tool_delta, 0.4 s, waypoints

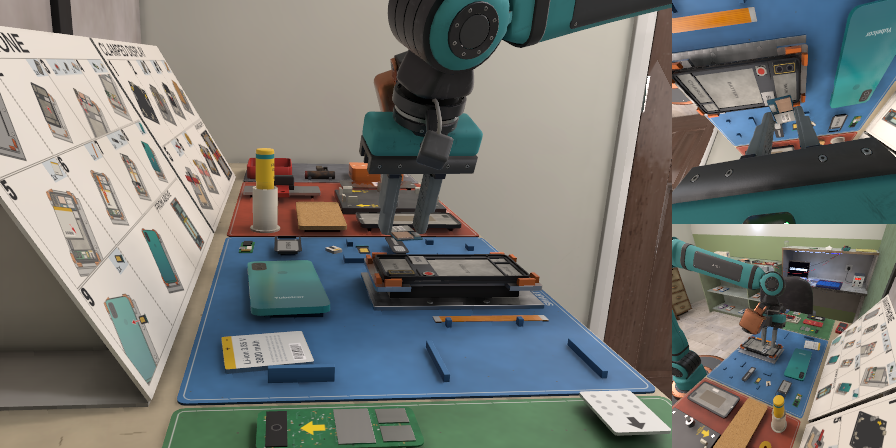R 79 165 624, -8 94 34, -98 -1 -21, 29. Camera 240, 1 26 96, 100 -3 0

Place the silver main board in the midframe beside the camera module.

R517509521505499513497
